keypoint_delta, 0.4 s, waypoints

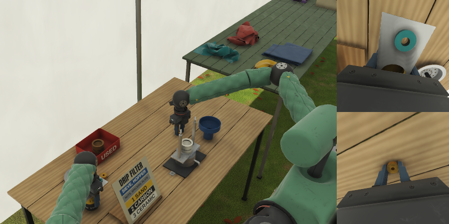R 101 1154 1406, 1 100 0, 71 0 70, 28. L -273 1127 919, 0 100 0, -81 0 58, 58. Base. Camera 1169, 2 59 81, 100 -4 0

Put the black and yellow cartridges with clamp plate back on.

R500500500519499520479499480 L501482503509501493492501505 B500500500
